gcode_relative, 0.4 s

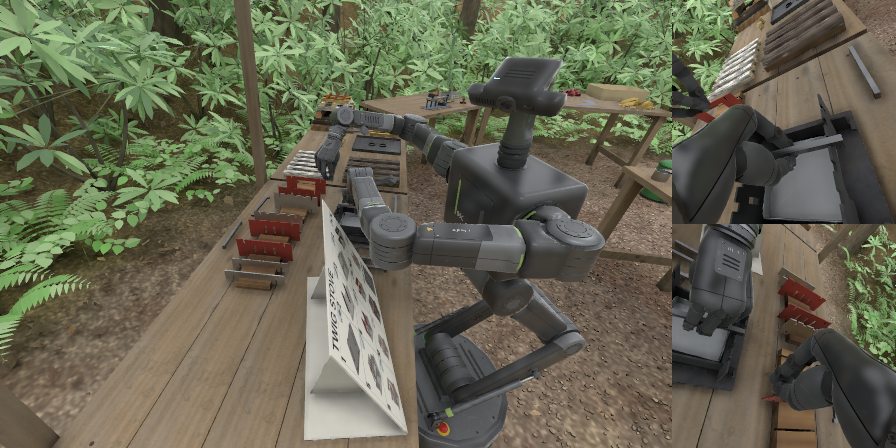R 398 -433 142, 0 0 -100, 62 79 0, 0, tips 14 40 124, 24 47 125, 6 50 125, -9 41 61, -22 40 54. L 312 -310 65, -10 -8 -99, 4 100 -9, 0, tips 17 -42 123, 25 -50 126, 6 -44 123, -11 -43 56, -22 -42 51. Base. Camera 577 596 644, -16 -81 -56, -98 18 4

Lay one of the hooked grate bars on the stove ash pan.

T2 G91 G1 X0.0 Y0.2 Z-1.7
T2 M100 (thumb) 0.5 -2.3 -1.0
T2 M100 (index) -0.2 1.2 -0.9
T2 M100 (middle) -0.4 1.1 -0.8
